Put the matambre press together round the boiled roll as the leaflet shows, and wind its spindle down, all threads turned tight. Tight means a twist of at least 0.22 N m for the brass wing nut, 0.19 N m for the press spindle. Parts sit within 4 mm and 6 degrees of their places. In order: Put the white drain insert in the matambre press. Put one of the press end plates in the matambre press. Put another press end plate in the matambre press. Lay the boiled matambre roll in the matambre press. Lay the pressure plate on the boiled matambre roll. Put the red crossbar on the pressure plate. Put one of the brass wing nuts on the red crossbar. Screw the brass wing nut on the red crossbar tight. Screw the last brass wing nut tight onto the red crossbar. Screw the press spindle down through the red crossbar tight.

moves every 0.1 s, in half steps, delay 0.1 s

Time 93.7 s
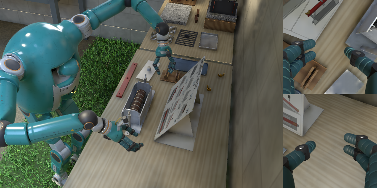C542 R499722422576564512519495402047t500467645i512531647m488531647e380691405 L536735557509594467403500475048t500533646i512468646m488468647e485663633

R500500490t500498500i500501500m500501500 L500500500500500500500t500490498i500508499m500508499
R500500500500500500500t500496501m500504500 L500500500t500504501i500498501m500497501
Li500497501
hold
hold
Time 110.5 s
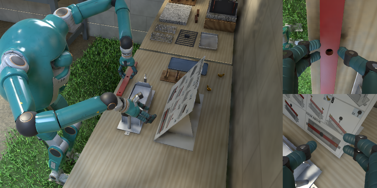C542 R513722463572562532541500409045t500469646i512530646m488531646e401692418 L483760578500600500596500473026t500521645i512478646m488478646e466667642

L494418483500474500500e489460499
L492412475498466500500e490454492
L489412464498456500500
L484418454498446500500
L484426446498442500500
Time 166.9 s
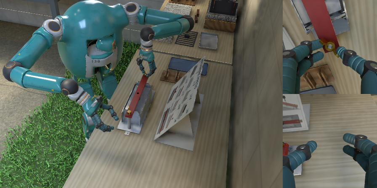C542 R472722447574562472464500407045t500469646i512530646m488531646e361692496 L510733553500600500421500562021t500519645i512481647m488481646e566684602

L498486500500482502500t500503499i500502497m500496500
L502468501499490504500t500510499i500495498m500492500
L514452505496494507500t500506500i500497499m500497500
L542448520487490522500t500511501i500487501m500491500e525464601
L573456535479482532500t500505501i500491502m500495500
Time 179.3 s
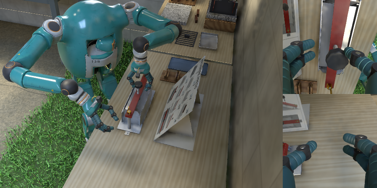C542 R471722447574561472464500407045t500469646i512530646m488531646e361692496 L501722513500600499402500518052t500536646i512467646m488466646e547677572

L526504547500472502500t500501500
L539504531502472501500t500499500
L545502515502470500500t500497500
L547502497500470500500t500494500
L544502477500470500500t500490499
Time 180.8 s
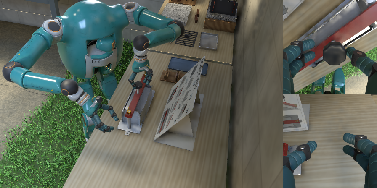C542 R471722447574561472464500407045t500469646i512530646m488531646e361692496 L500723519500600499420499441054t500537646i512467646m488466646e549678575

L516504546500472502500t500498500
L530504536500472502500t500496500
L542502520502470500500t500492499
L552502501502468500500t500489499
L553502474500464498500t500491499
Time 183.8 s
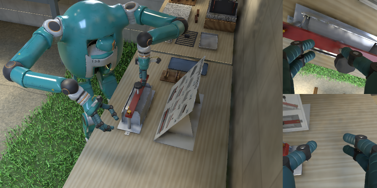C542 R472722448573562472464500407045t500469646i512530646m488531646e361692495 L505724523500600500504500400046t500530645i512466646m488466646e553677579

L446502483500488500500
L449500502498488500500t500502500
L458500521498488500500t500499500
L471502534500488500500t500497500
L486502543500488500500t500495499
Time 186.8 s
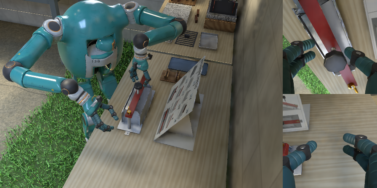C542 R472722447573562472464500407045t500469646i512530646m488531646e361692496 L501725519499600500572501430050t500534646i512467646m488467646e548676574

hold
hold
hold
L500500500500496500500t500496500i500504500m500504500
L500500498500494500500t500495500i500505500m500510500
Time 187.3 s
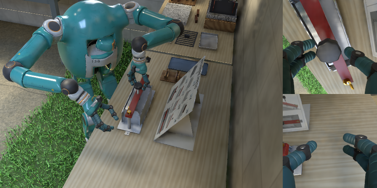C542 R472722448574562472464500407045t500469646i512530646m488531646e361692496 L500725516499600500573500432049t500534646i512467647m488467646e547676573

Lt500495500i500505500m500505500
Lt500494500i500505500m500505500
L502500500500502500500t500495500i500505500m500499500
L502500500500512498500t500499500i500501500m500501500
L501502498500548498500t500490497i500508498m500510498
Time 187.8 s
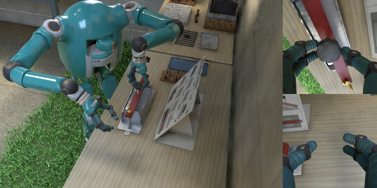C542 R472722447574561472464500407045t500469646i512530646m488531646e361692496 L499725516499600500574500433037t500527646i512473647m488472647e547676573

L500502498501586498500t500482493i500515495m500517495
L499502496502602500500i500515496
L499500496502606500500t500483494
L499500496501606498500t500483494i500515496m500517495
L497500497501606498500t500481493i500517495m500519495
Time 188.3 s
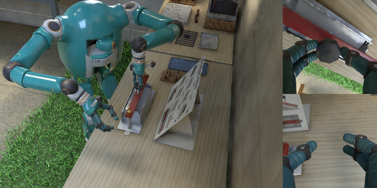C542 R472722447574562472464500407045t500469646i512530646m488531646e361692496 L499725515499600500510500400034t500525645i512474646m488473647e547677572

L498500499500606498500t500479492i500518495m500520494
L498500499500606498500
L498500499501606498500
L498500499501604498500
L498500499502606500500
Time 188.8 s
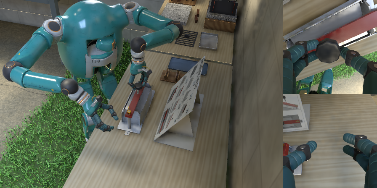C542 R472722448574561472464500407045t500469646i512530646m488531646e361692496 L499726515500600500422500438034t500524645i512474646m488473647e546678572

L498500499502604500500t500477491i500520494m500522493
L498500499501592498500t500474489i500522492m500524492
L496500501501576498500m500525491
L497502505502568500500t500474488i500518493
L498502509502568500500t500473488i500514495m500526491
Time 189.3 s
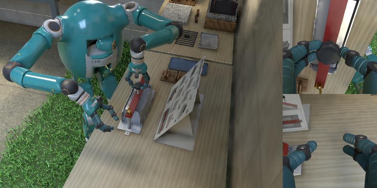C542 R472722447574562472464500407045t500469646i512530646m488531646e361692496 L498725514500600499402500518031t500524645i512479645m488472647e546678571

L501500514502568500500i500510497m500527490
L504500517503564497500i500510497m500524492
L506502515503542497500t500477490i500509497
Lt500480491i500506498m500523493
L514500515502504500500t500483493i500502500m500522494
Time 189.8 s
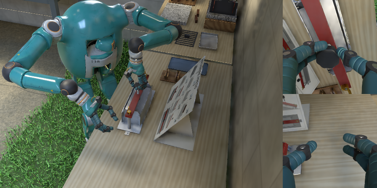C542 R471722447574561472464500407045t500469646i512530646m488531646e361692496 L496725514500600499425501566022t500519643i512489642m488471647e545679571

Lt500485493i500499500m500521494
L514502515504502499500t500487494i500499500m500519495
Lt500488495i500498500m500518495
Lt500491497m500514497
Lt500497499i500500501m500505499
Lt500501500i500500501m500499500
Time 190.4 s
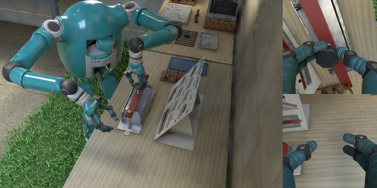C542 R471722447574561472464500407045t500469646i512530646m488531646e361692496 L496725514499600499426500567023t500520644i512488642m488470647e546679571

L516502513t500502500i500499500m500499500
Lt500503500i500497500m500498500
Lt500503500i500495500m500497500
Lt500511501i500482503m500493500
Li500477504m500494500
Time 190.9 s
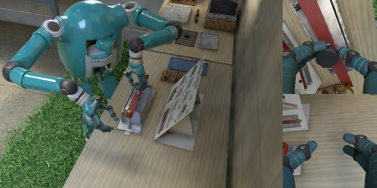C542 R471722447574561472464500407045t500469646i512530646m488531646e361692496 L496725514499600499427500568030t500524644i512487642m488466647e546679571

Li500473504m500499500
Li500482502m500503500
Li500497501m500505500
Lt500501501i500505500
hold
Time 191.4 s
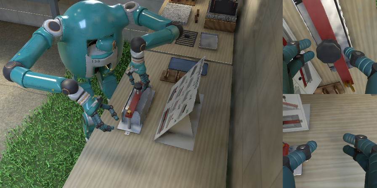C542 R472722447574562472464500407045t500469646i512530646m488531646e361692496 L498726516500600500426500567052t500533645i512461647m488466647e546679572

Li500504500
Li500502500
Lt500495500i500504500m500505500
L500500502500498500500i500511500
L502500501500494500500t500494500i500505500m500506500
L502500501500496500500t500494500i500505500m500506500
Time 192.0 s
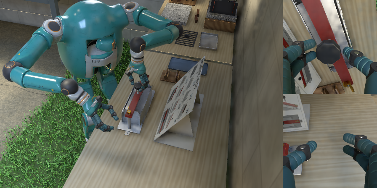C542 R472722447574562472464500407045t500469646i512530646m488531646e361692496 L498726516500600500426500567043t500531646i512470647m488470647e546679572

L500500502500500500500i500501500m500502500
L500500500500504500500t500492497i500507498m500506498
L500500500500508500500t500483494i500515496m500514496
L500500502500520500500t500476490i500520493m500520493
L500500502500534500500t500478491i500518494m500519494
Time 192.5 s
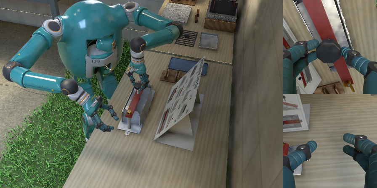C542 R472722447574562472464500407045t500469646i512530646m488531646e361692496 L498726516500600500428500569034t500526645i512475646m488473647e547679572

L500500502500538500500t500477491i500519494m500519494
L500498502500536500500t500478492i500518495
L500500502502524500500
hold
hold
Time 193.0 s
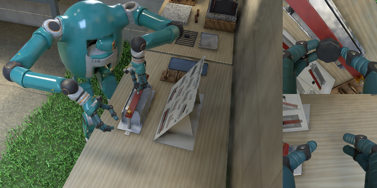C542 R472722447574562472464500407045t500469646i512530646m488531646e361692496 L499726516499600500447500585033t500525645i512474646m488474646e547679572

L500500500500502500500t500483495i500515496m500513497
L500502500t500494499i500505499m500505499
L500502500500500500500t500501500i500499500m500499500
L500498500t500502500i500498500m500498500
L500480500t500503500i500497500m500497500
L498458500t500504500i500496500m500496500e498466500
L484448504t500508500i500493500m500493500e494450500
L465452509e486456495
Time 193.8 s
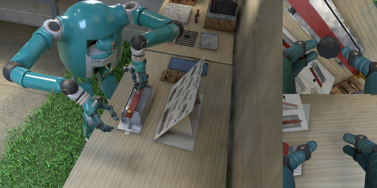C542 R472722447574562472464500407045t500469646i512530646m488531646e361692495 L499721516499600500447500585041t500529645i512470647m488471647e547676572

L442462517
L423470521m500499500
L417476523499500502500
L421478522e465462482
L436484518e468456487
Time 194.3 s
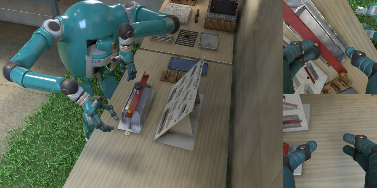C542 R472722447574562472464500407045t500469646i512530646m488531646e361692496 L482711521499600500447500585053t500536645i512465647m488465647e540667567

L456486513e474474488
L477496506
L494496501
L500498500
hold
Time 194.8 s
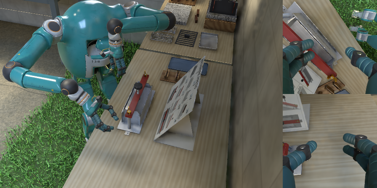C542 R472722447574562472464500407045t500469646i512530646m488531646e361692495 L472708524499600500447500585053t500536645i512465647m488465647e534661565

hold
hold
hold
hold
hold
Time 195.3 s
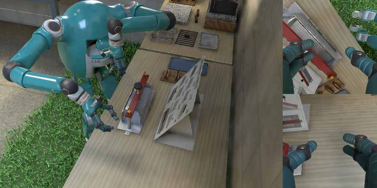C542 R472722447574562472464500407045t500469646i512530646m488531646e361692495 L472708524499600500447500585053t500536645i512465647m488465647e534661565

hold
hold
hold
hold
hold
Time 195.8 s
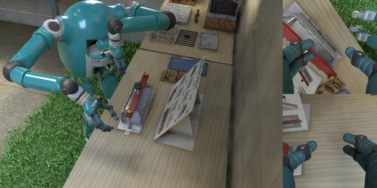C542 R472722447574562472464500407045t500469646i512530646m488531646e361692495 L472708524499600500447500585053t500536645i512465647m488465647e534661565

done
